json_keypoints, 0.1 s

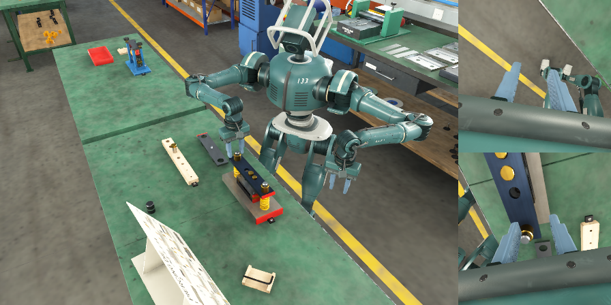R 465 -55 201, 0 2 -100, 87 -49 -2, 42. L 400 350 150, 0 0 -100, 3 -100 0, 40. Base. Camera 1413 579 1067, -65 -46 -61, -55 83 -4
{"right": {"points": [465.6, -57.9, 320.8, 438.3, -39.7, 201.3, 492.0, -70.3, 200.4]}, "left": {"points": [399.9, 350.2, 270.2, 401.0, 319.9, 150.3, 399.0, 379.5, 150.0]}, "base": [0.0, 0.0, 0.000]}

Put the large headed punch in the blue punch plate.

{"right": {"points": [458.8, -120.2, 320.9, 430.9, -103.2, 201.3, 484.7, -133.8, 200.5]}, "left": {"points": [399.9, 349.9, 270.3, 401.0, 319.7, 150.4, 399.0, 379.3, 150.2]}}
